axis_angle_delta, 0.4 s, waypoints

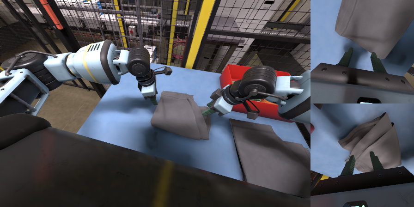R 488 -151 104, 15 23 -96, -92 39 -4, 44. L 489 96 111, 14 -22 -97, -97 -24 -9, 54. Base. Head 14 54. Camera 183 18 503, 56 14 -81, 25 -97 0

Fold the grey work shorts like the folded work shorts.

right position: -6.7 -0.6 -1.2; rotation: -0.57 -0.09 0.81 17.0; gripper: 4.7
left position: -6.4 -1.7 -0.9; rotation: 0.69 -0.16 -0.71 11.0; gripper: 6.2
base: 0.0 0.0 0.0
